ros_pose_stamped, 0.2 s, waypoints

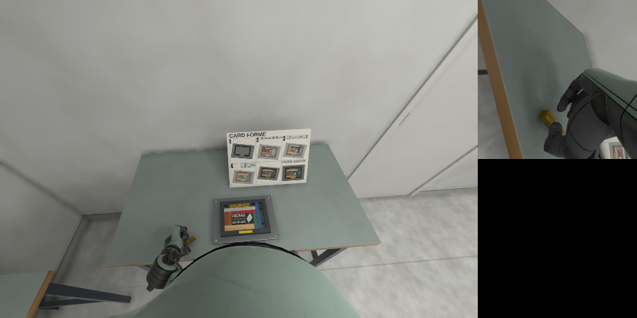R 308 283 24, 29 -30 -91, 71 71 0, 11, tips 23 35 128, 23 78 131, 8 53 89, -13 48 80. Base. Head 10 50. Camera 106 13 877, 63 11 -77, 17 -99 0
pose: {position: {x: 0.3082, y: 0.2826, z: 0.0242}, orientation: {x: 0.373, y: 0.902, z: -0.085, w: 0.198}}
gripper: {position: 0.0114}
thumb: {thumb_x: 0.0226, thumb_y: 0.0350, thumb_z: 0.1284}
index: {index_x: 0.0235, index_y: 0.0783, index_z: 0.1309}
middle: {middle_x: 0.0083, middle_y: 0.0528, middle_z: 0.0893}
ring: {ring_x: -0.0132, ring_y: 0.0480, ring_z: 0.0797}
base: {forward: 0.0000, left: 0.0000, turn_left: 0.000}
head: {pan: 0.169, tilt: 0.873}

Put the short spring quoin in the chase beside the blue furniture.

pose: {position: {x: 0.3074, y: 0.2826, z: 0.0099}, orientation: {x: 0.373, y: 0.903, z: -0.083, w: 0.198}}
gripper: {position: 0.0120}
thumb: {thumb_x: 0.0226, thumb_y: 0.0350, thumb_z: 0.1289}
index: {index_x: 0.0241, index_y: 0.0774, index_z: 0.1309}
middle: {middle_x: 0.0083, middle_y: 0.0525, middle_z: 0.0891}
ring: {ring_x: -0.0132, ring_y: 0.0480, ring_z: 0.0790}
base: {forward: -0.0005, left: 0.0000, turn_left: 0.000}
head: {pan: 0.164, tilt: 0.873}
